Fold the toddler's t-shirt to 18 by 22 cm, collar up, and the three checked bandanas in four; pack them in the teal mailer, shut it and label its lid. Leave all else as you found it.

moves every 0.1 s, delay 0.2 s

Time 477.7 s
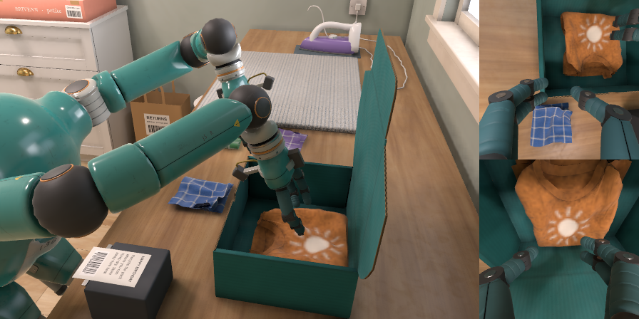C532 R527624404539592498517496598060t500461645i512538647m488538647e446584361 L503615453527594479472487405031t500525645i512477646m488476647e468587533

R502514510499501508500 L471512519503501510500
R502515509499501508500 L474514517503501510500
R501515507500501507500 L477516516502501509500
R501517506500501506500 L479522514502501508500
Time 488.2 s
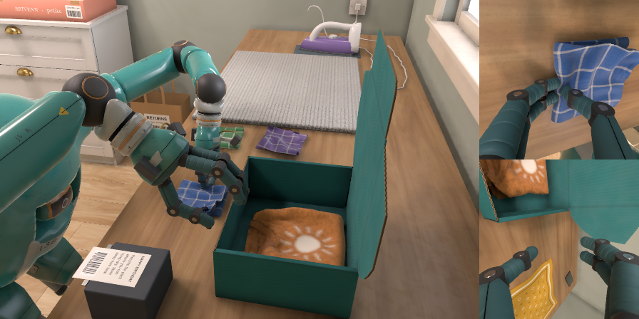C532 R492594371575564483563423487060t500461645i512538647m488538647e409577320 L477652468492597476470475408000t500511647i512495648m488494647e458599553

Lt500479490i500514492m500514493
Lt500469482i500522487m500521488
Lt500468480i500523486m500522487
hold
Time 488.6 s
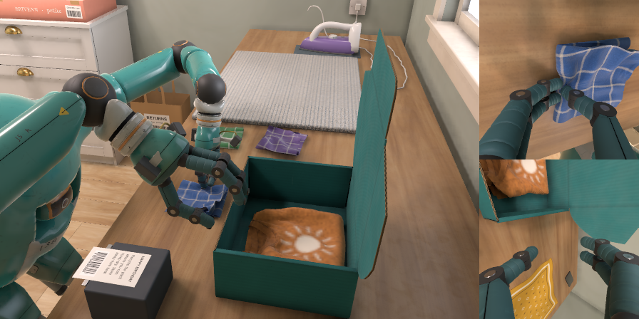C532 R492594371575564483563423486060t500461645i512538647m488538647e409577320 L477653467492597476470475408000t500509646i512497647m488497646e458599553

Lt500471481
hold
hold
hold
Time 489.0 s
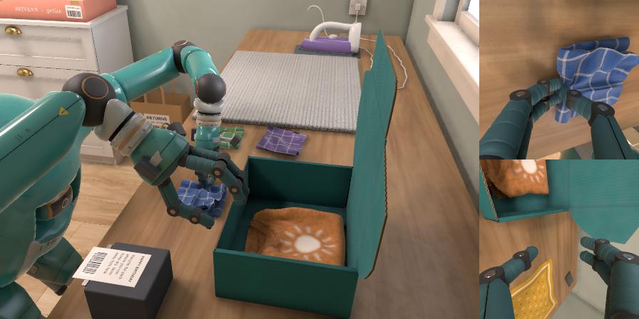C532 R492594371575564483562423486060t500461645i512538647m488538647e409577320 L477652467492597476470475408000t500506644i512498646m488498646e458599553

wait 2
L500502500502500500500
L500502499504500499500
L499501498507500498500
L499501497509500497500
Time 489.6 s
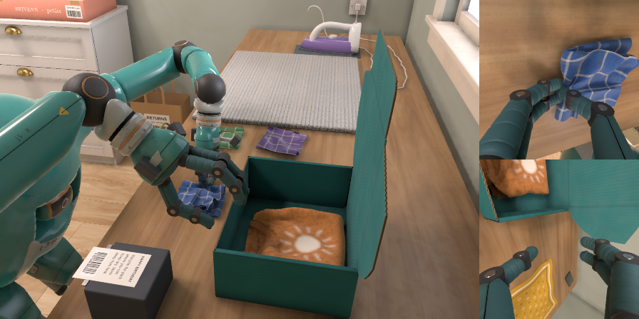C532 R492594371575564483562423486060t500461645i512538647m488538647e409577320 L477652467493597478470477407000t500506644i512498646m488498646e459599552

L499501497510500497500
L499501497511500497500e514495480
L499501498511500497500
L499501498510500497500
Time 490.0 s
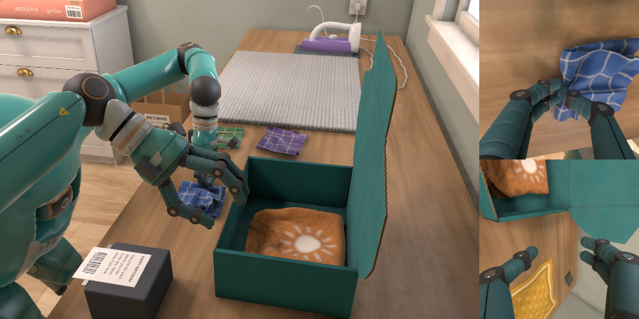C532 R492594371575564483562423486060t500461645i512538647m488538647e409577320 L477652467497600492469492405000t500506644i512498646m488498646e464598545

L500502499508500497500
L500502500506500498500
hold
L500502500
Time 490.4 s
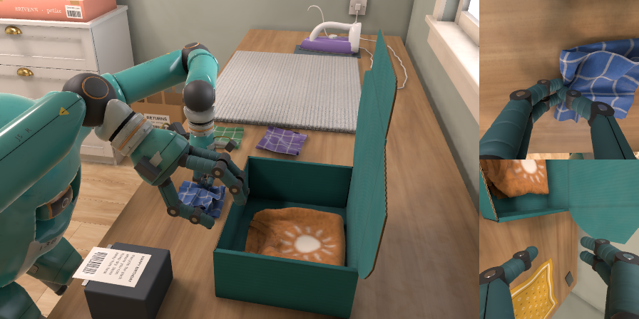C532 R492594371575564483563423486060t500461645i512538647m488538647e409577320 L477652466502600504469504405000t500506644i512498646m488498645e468597539

hold
hold
L501502504t500473483m500520488
L502502507t500483489i500513492m500511493
L502502509t500503498i500493498m500493499
